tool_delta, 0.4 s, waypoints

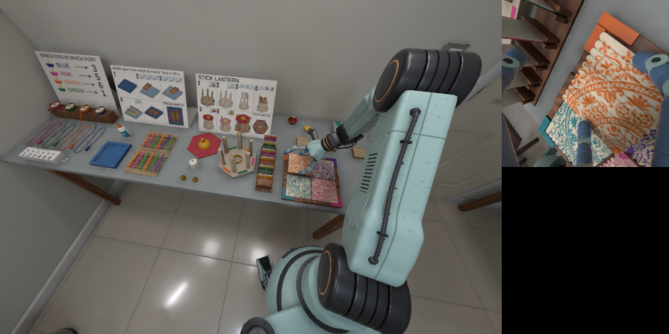R 224 660 471, -58 81 9, 80 58 -14, 117, tips 0 -73 146, 56 30 148, -56 30 148. Base. Camera 725, 0 84 54, 100 0 0

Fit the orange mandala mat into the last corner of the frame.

R500501504501500500485t500500500i487498501m513498501 B500500500
